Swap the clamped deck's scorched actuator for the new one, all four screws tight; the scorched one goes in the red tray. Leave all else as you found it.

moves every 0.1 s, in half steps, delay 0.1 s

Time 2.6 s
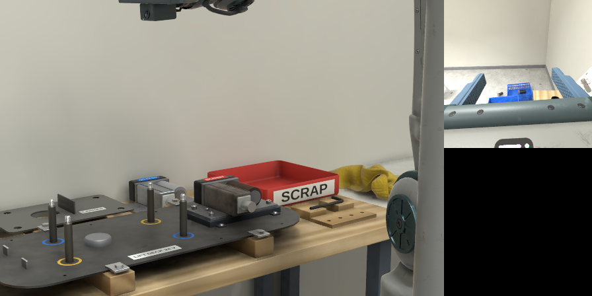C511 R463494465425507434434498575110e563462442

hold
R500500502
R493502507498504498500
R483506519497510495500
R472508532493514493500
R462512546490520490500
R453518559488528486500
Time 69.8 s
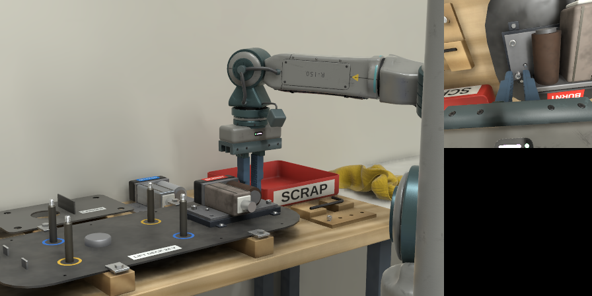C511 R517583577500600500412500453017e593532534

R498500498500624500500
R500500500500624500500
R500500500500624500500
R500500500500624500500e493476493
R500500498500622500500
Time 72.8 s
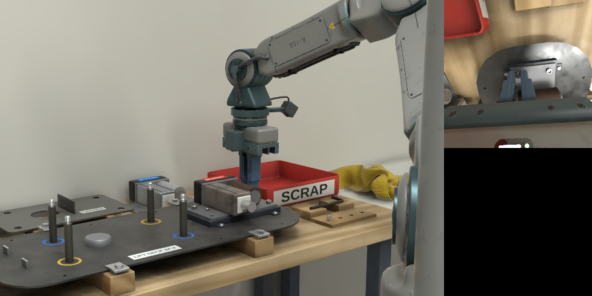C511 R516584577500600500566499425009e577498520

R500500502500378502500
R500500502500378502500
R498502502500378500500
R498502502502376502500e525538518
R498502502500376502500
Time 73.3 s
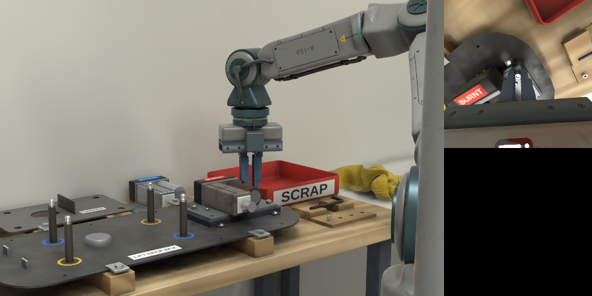C511 R517584577501600500596499527009e584506525

R498502502500378502500
R498502502500378502500
R496502501500376502500e518538515
R496502501500376502500
R496502501500376502500
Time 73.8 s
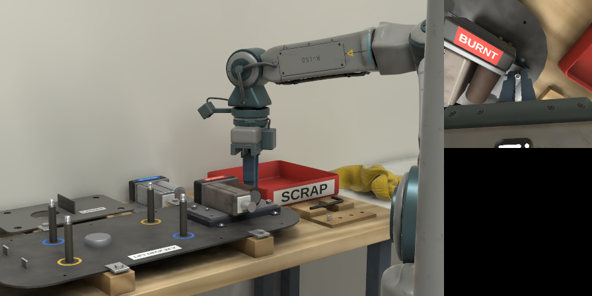C511 R517583577501600500517500599009e589515529

R496502499500378502500
R496502499500378502500e510536512
R496502499500376502500
R496502499498376502500
R496502499498376502500
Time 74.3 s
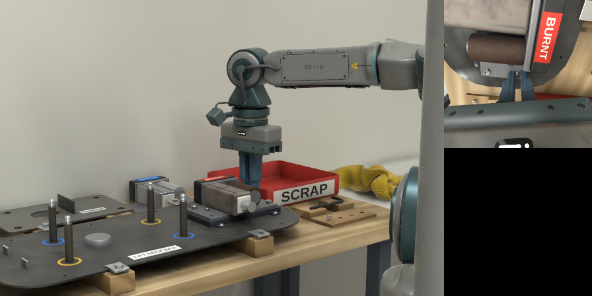C511 R517583577500600500419500558009e592524532

R496502499500376502500e504532511
R496502499500378502500
R496502499500378502500
R498502500500394500500e503526507
R498502500500476500500
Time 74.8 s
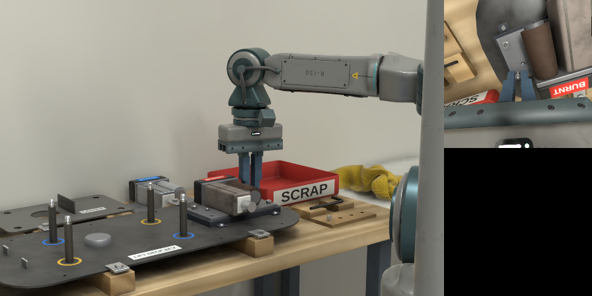C511 R517583577500600500412500453009e593530534

R498502500500566500510
R498502500500612500504
R498502500500622500500e497476493
R496500499500624500500
R498500498500624500500
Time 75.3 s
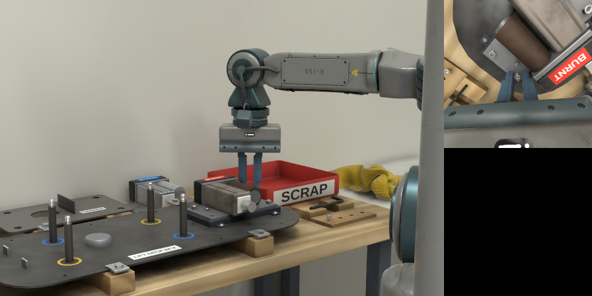C511 R516584577500600500402500519013e592528533

R500498498500624500500e495474491
R500498500500622498500
R500500500500622500500
R500498500500624500500e494470489
R502498500500624500500
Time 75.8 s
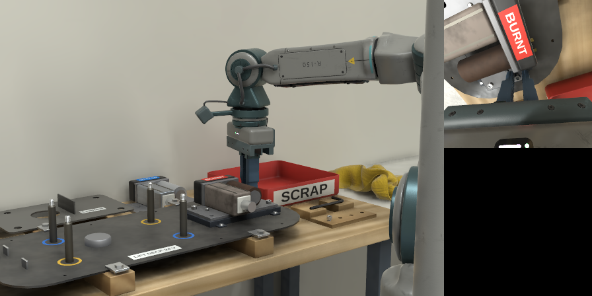C511 R516583577500600500474500597013e590520531

R500500500500622500500
R500500498500622498500e488468488
R500500500500624498500
R500500500500624500500
R498500502502622500500
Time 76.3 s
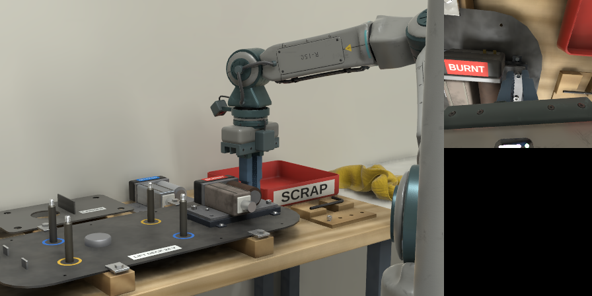C511 R517583577500600500576500565013e588512528

R500498500500622498500e480468484
R500498500500624500500
R500500502500624500500
R500500500500622500500
R500498500500622500500
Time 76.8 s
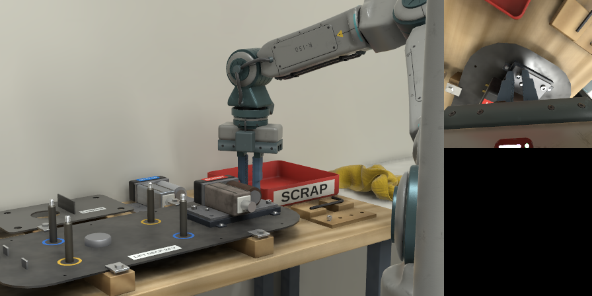C511 R516584577500600500591500459013e582503523

R500498498500622500500e474474483
R500498498500622500500
R500500500500624500500
R500500500500624500500
R500500500500614500500
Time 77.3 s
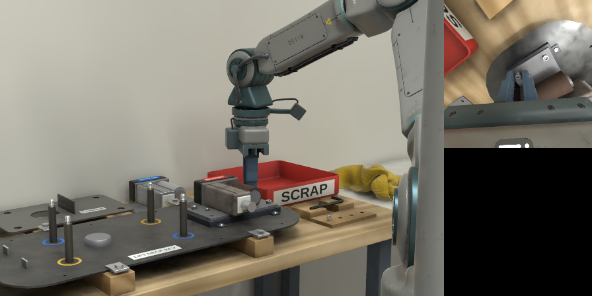C511 R516584577499600500502500400013e575495518

R500498500500572500500
hold
R500500500498504500500
hold
hold
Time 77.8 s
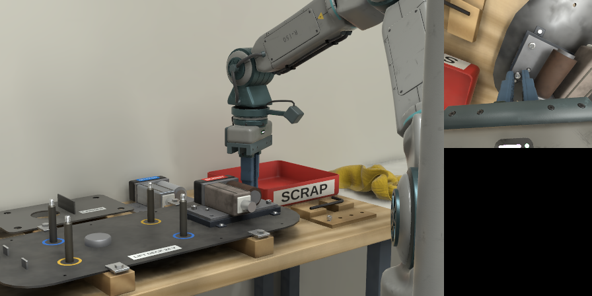C511 R516583577500600500460500408013e570492516

R500500500500500500487
hold
hold
hold
R500500498500490500500
R500500498500450500500e519512509
